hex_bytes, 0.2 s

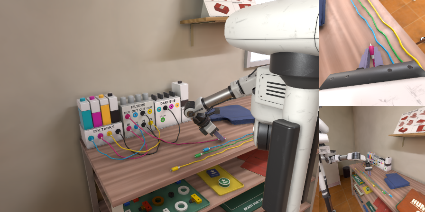R 279 513 1023, 67 74 10, 15 0 -99, 13. Base. Camera 532, -2 31 95, 100 6 0

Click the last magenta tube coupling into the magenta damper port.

8B07856C28BD801729FFF800800800
